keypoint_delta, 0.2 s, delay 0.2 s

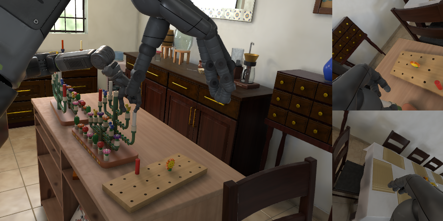R 22 103 378, 0 100 0, 98 0 17, 96, tips 15 -12 123, 21 106 124, 4 106 125, -13 107 122, -28 104 102. L -109 386 1065, 0 100 0, -98 0 -18, 15, tips 15 -26 124, 15 -68 125, 6 -44 74, -10 -40 66, -22 -39 60. Base. Camera 637, 3 34 94, 100 -8 0

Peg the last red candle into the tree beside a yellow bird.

L533577435495500505505500495t500500500i500500500m500500500r500500500l501500500 B500500500
